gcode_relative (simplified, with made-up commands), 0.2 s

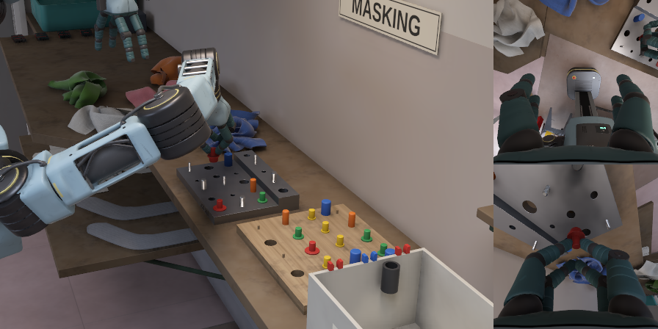R 575 -113 88, 35 25 -90, -58 82 0, 6, tips 18 -10 131, 19 12 131, -19 4 131, -19 -6 131. L 487 103 271, 0 0 -100, 0 -100 0, 112, tips 19 66 131, 19 -66 131, -19 -66 131, -19 66 131. Base. Camera -342 -1242 667, 61 68 -40, 75 -67 0

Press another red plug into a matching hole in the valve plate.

T1 G91 G1 X5.9 Y17.6 Z-14.3 A0.0 B0.1 C2.1 S0.0
T2 G91 G1 X0.0 Y0.3 Z0.0
